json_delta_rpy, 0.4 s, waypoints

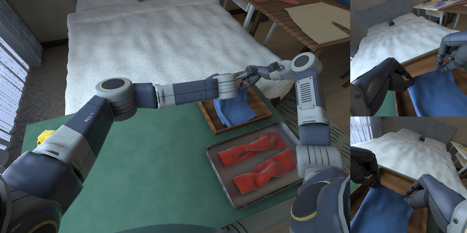R 596 -299 892, -9 37 -93, 95 32 4, 0, tips 14 38 125, 16 53 126, 6 45 63, -10 43 56, -22 42 51. L 562 -195 893, 14 -34 -93, -95 -31 -3, 0, tips 17 -40 125, 17 -52 126, 7 -45 63, -10 -43 56, -22 -42 51. Base. Head 0 57. Camera 104 -3 1412, 54 0 -84, 0 -100 0

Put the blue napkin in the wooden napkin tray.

{"right": {"position": {"x": 30.0, "y": 9.3, "z": -28.8}, "rotation": {"roll": -0.1, "pitch": -0.2, "yaw": -0.1}, "thumb": {"thumb_x": 3.1, "thumb_y": 16.0, "thumb_z": -5.0}, "index": {"index_x": 3.0, "index_y": -17.0, "index_z": -6.0}, "middle": {"middle_x": 0.0, "middle_y": -0.2, "middle_z": 0.1}, "ring": {"ring_x": -0.1, "ring_y": 0.3, "ring_z": -0.2}, "little": {"little_x": 0.8, "little_y": -0.9, "little_z": 0.7}}, "left": {"position": {"x": 29.3, "y": 11.0, "z": -29.4}, "rotation": {"roll": -0.1, "pitch": -0.1, "yaw": 0.0}, "thumb": {"thumb_x": 1.0, "thumb_y": -27.0, "thumb_z": -12.0}, "index": {"index_x": 5.0, "index_y": 26.0, "index_z": -13.0}, "middle": {"middle_x": 0.0, "middle_y": 0.0, "middle_z": -0.1}, "ring": {"ring_x": -0.1, "ring_y": -0.2, "ring_z": -0.2}, "little": {"little_x": 0.3, "little_y": 0.0, "little_z": 0.0}}, "base": {"forward": -0.1, "left": 0.0, "turn_left": 0.0}}
